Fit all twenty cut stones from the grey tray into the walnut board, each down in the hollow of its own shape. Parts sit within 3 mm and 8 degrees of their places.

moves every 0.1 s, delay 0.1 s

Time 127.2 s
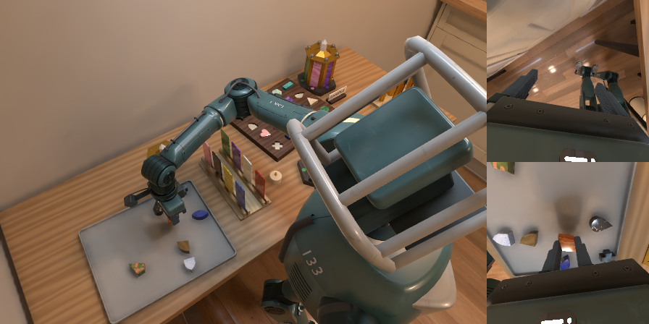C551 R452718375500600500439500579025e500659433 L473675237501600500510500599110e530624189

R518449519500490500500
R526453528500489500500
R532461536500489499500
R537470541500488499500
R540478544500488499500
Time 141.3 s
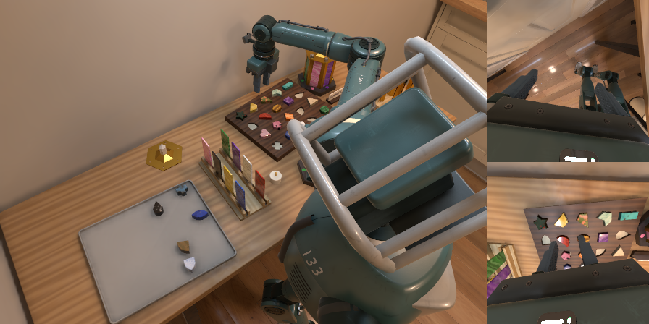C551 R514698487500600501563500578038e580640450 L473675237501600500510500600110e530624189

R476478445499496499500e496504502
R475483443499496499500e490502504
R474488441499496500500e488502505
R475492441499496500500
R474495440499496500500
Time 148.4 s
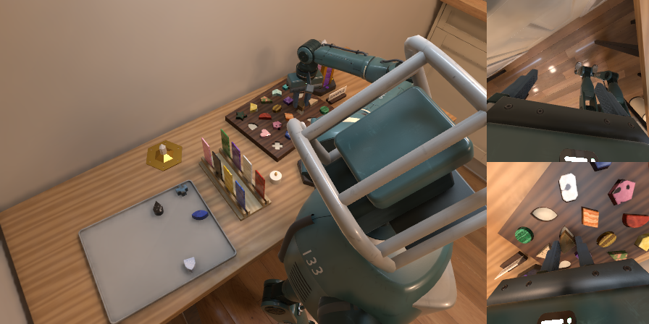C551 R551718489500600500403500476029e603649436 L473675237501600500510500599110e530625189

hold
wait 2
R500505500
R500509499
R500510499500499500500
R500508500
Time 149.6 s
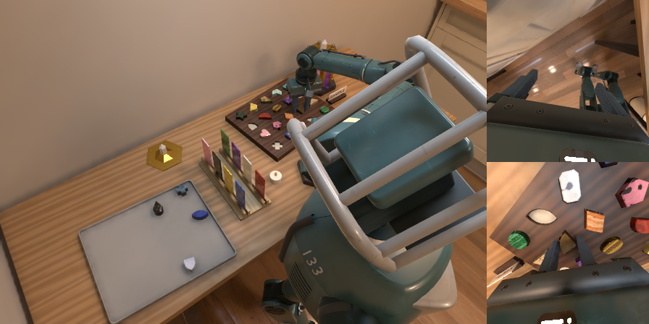C551 R551724489500600500403500475037e602649437 L473675237501600500510500599110e530625189

R500499500
R500491500
R499480499
R495467494500496500500e505494496
R490457486500492500495e506493495
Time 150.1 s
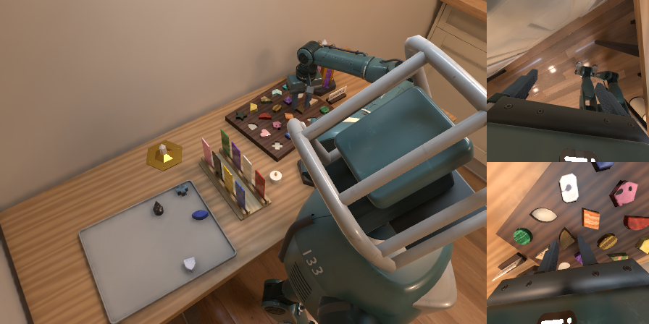C551 R550718488500600500403500474036e603648436 L473675237501600500510500599110e530625189

R481455475500488500500e505492496
R473459465500485500500e502492499
R467466459500484500500e499495502
R465473456500484500500e493498507
R463480453499484500500
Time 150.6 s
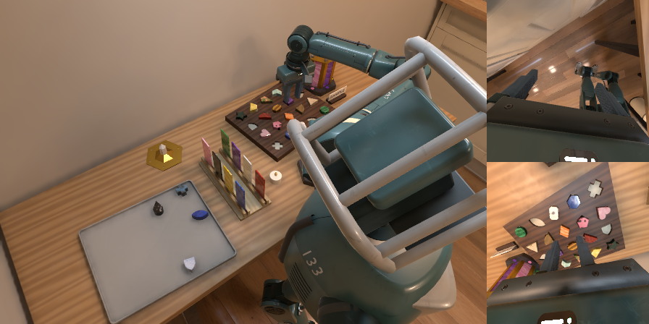C551 R537696471500600501413500451031e605645435 L473675237501600500510500600110e530625189

R461484451499484500500
R460487450499484500500
R461490451500484500500e470502522
R461493451500484500500
R460494450499484500500
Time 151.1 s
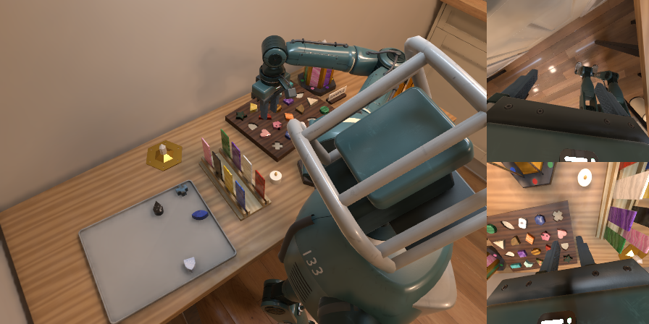C551 R517688444500600501432501427031e594644443 L473675237501600500510500599110e530625189

R460495449499484500500
R460496450499484500500
R460497450499484500500
R460498451500484500500
R460500450500484501500
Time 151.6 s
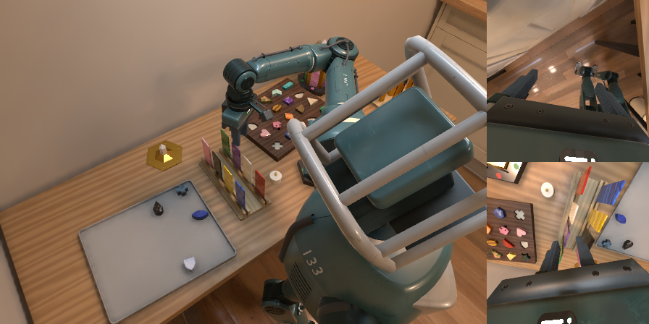C551 R496686416501600500457501410031e563643454 L473675237501600500510500599110e530625189

R460502450499484501500e428500495 Le500500500
R461510452499484500500
R464520455500484500500
R470535462500484501500
R476548470499484501500
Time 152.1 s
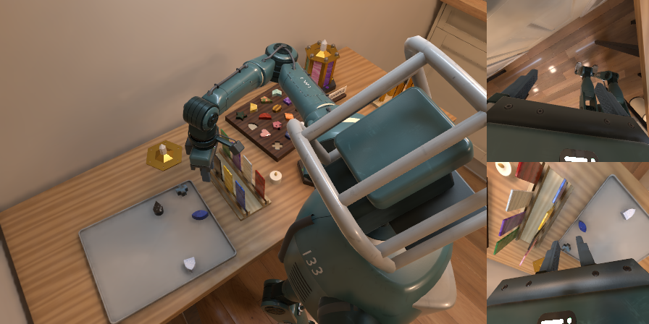C551 R476692390500600501487501401031e524645450 L473675237501600500510500599110e530625189

R483556480499484500500
R490556489500485500500e487520491
R495548496500488501500e495515495
R498535500500491501500
R500519501
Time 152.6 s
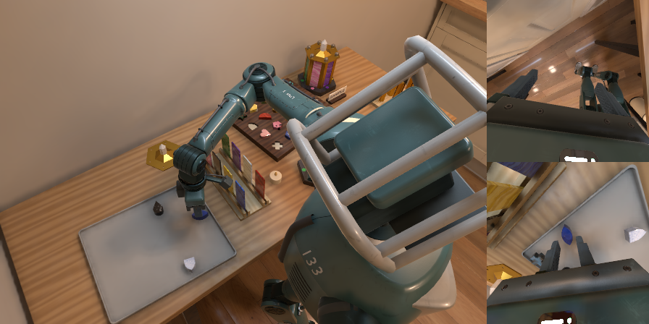C551 R469719381501600500513500401031e512655443 L473675237501600500510500599110e530625189

hold
hold
hold
hold
R500504500
R501509501
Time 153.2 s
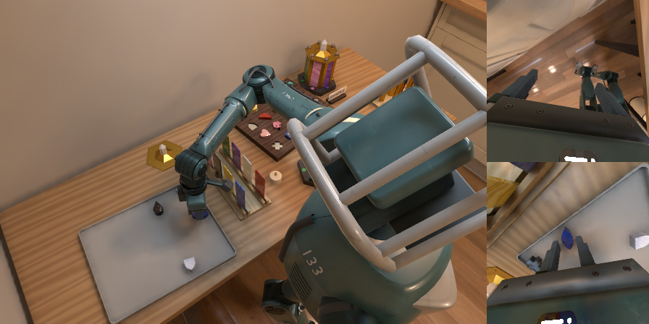C551 R469723381500600500515500401031e512657443 L473675237501600500510500599110e530625189

R501511501
R500509501500500500468
hold
hold
hold
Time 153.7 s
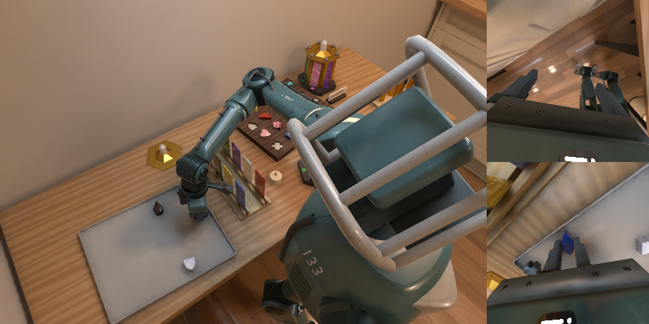C551 R470727382500600500515500401022e512658443 L473675237501600500510500599110e530625189

R500498500
R500490500
R500480500500501500500
R502468501500508500500
R504458503500516500500
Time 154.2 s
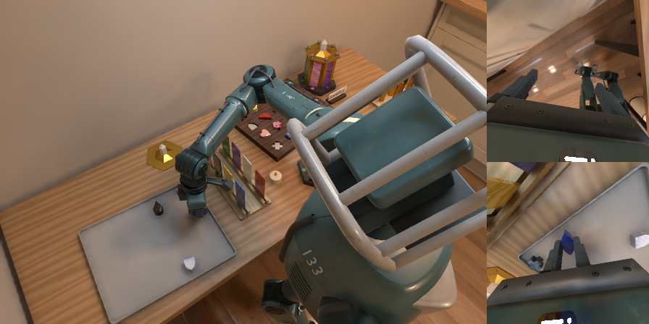C551 R470721382500600500513500401022e512657443 L473675237501600500510500599110e530625189

R508451508500523500500
R513450512500528500500
R519455518500530499500
R524460524499531499500
R530467529499532500500
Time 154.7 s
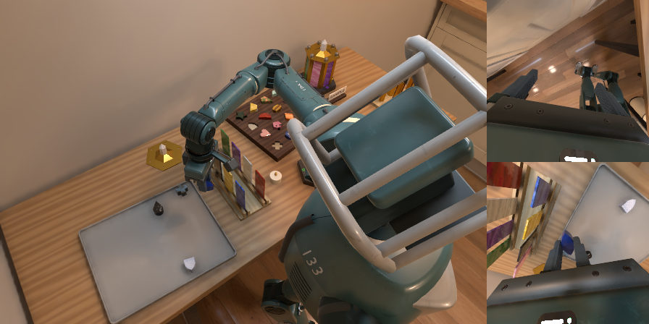C551 R476695389500600500465500406022e520648448 L473675237501600500510500599110e530625189

R534474533500531500500
R536482536500531499500
R537489537500531499500
R538495538500531499500
R539498539500531499500e568500495
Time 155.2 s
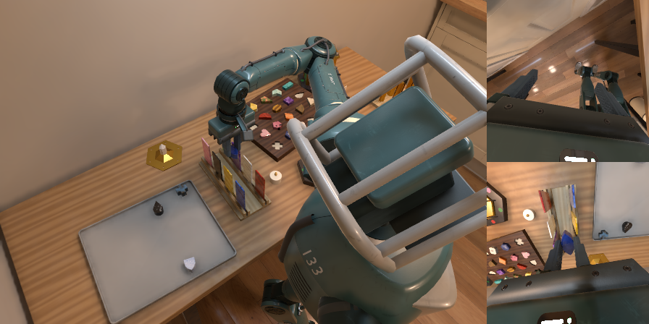C551 R495684408499600500418499443022e549643455 L473675237501600500510500599110e530625189

R539500539500531499500e566503489
R539500538500531500500e563504482
R539500538500531500500e560503477
R539501539500530500500
R539502539500531499500e549493470 Le500501500
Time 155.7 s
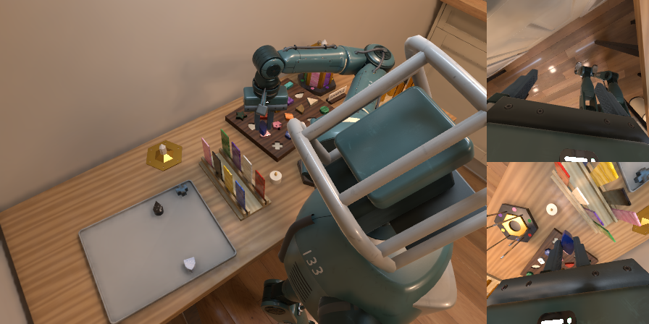C551 R516683430499600499400499499022e585644448 L473675237501600500510500599110e530625189

R538503538501531499500e541490470
R538504538501531499500
R538506539500531500500
R537509538500530500500
R537513537500530500500e516502481
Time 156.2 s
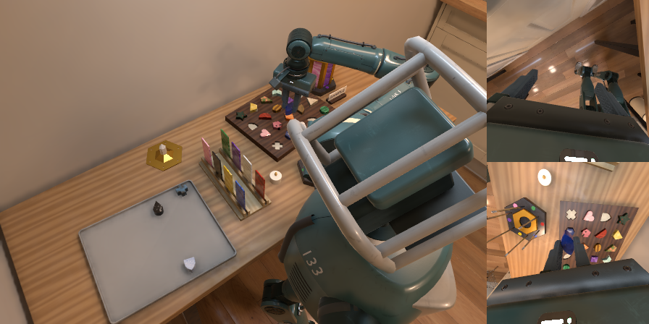C551 R537686452500600499417500555022e607641432 L473675237501600500510500599110e530625189

R536517536501531500500e513505484
R535521536501531500500
R533527533500531499500
R528534529500531499500
R522541523500531500500e501512499 Le500500500
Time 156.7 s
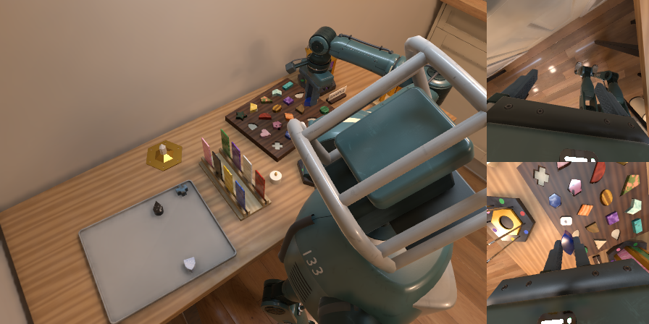C551 R556698471500600499462501592022e614643424 L473675237501600500510500599110e530625189

R516545517500530500500e499516501
R508539509501523500500e497514503
R503530504501516500500
R500516501500508500500
hold
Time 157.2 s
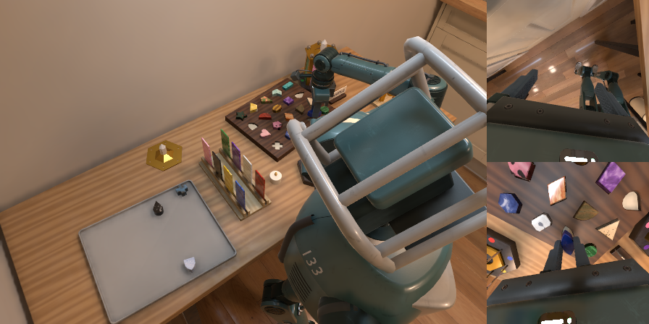C551 R562718478500600500505500600022e614649424 L473675237501600500510500599110e530625189

hold
hold
hold
R500504499
R501508499
R501509500
